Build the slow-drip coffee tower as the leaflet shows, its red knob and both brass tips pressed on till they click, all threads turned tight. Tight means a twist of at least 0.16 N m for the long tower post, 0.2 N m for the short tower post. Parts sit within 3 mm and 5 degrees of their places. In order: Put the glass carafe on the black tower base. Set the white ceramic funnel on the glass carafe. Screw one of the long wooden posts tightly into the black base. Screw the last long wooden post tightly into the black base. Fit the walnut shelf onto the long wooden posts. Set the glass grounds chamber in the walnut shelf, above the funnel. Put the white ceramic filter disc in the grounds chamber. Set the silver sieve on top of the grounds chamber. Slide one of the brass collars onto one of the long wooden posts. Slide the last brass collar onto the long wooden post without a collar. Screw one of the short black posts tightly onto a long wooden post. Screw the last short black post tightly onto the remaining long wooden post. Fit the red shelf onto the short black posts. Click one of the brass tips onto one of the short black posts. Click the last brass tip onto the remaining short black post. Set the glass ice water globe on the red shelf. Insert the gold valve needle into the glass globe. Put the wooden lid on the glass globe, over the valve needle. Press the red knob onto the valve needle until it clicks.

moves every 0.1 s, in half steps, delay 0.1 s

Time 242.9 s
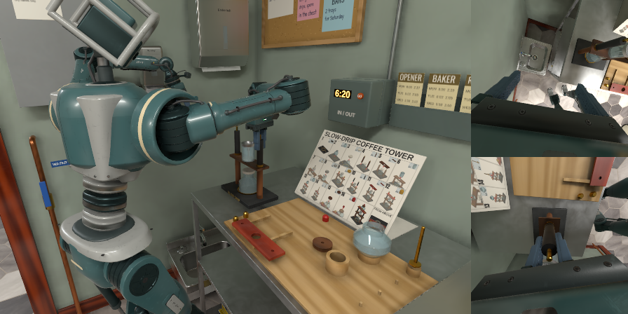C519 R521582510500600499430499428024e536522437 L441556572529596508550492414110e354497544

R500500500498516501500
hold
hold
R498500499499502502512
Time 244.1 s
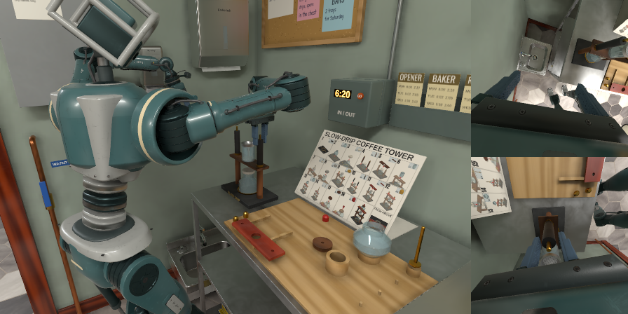C519 R521577509499600498424498435036e535520437 L441556572529596508550492414110e354497544

R497422479498472499500
R495448465498458499506
R492474452500440500500
R491496442500426500507
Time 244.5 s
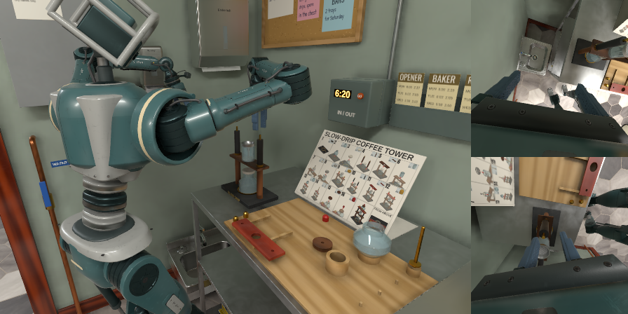C519 R520560504500600498442498418042e535515433 L440556572529596508550492414110e354497544

R490516435500420500500
R490528435500418500505
R492536438500420500500e512518441
R490542437498420499505e509520442
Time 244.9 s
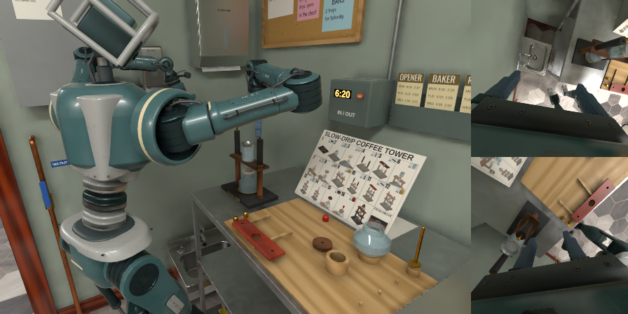C519 R518564490501600499497499400053e539518422 L440556572529596508550492414110e354497544

R490548437498422499500
R489552439500422500506
R491554440500424500500
R491556440500424500504
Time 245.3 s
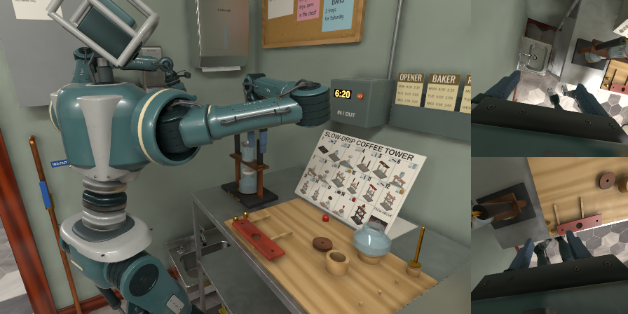C519 R516574477502600500552499415064e540524409 L441556572529596508550492414110e354497544

R491558442500424500500
R491562442500426500500
R491564442498426499500
R490566444498426499500
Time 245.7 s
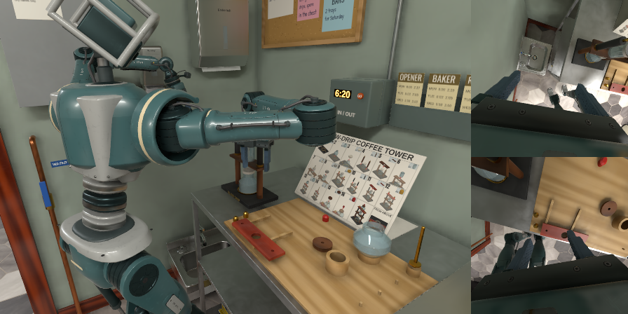C519 R514585466502600501586499448068e540531396 L440556572529596508550492414110e354497544

R490568444500428500500e482520442
R492570444500430500503e480514441
R492572444500430500500
R492576446500432500500
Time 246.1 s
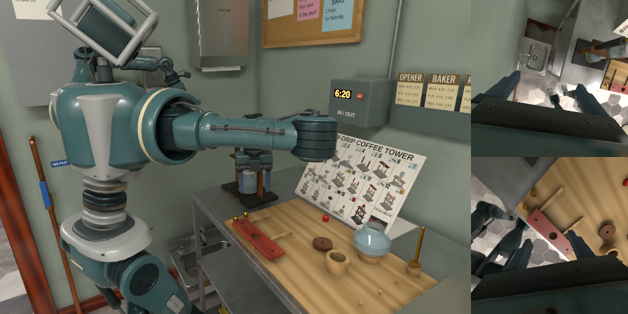C519 R512600454501600501600499499070e536536383 L441556572529596508550492414110e354497544

R490576452500438500500
R492572459500448500500
R496560474500464500500
R499546487500482500500
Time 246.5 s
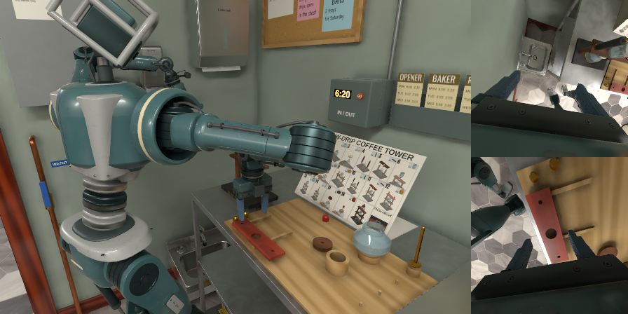C519 R510617443500600502589499546071e532539375 L440556572529596508550492414110e354497544

R499532496500494500500
R499520498
R500508500
hold
